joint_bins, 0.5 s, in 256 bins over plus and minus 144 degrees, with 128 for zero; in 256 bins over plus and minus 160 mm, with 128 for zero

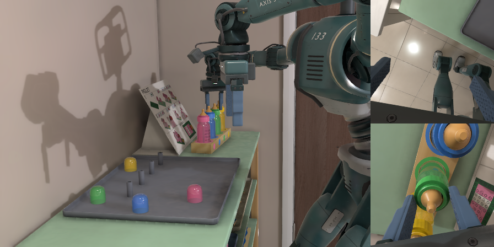R joints 39 80 -33 48 -99 89 43, 334 -724 155, 0 0 -100, 98 19 0, 45. L joints -30 124 37 121 117 -77 48, 366 275 292, 0 0 -100, 0 -100 0, 110. Torso joints 390. Base. Camera 484 1285 468, -1 -98 -19, -100 2 -3

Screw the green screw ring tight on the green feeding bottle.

122 125 140 128 122 130 130 68 128 128 128 128 128 128 128 255 128 128 128 128
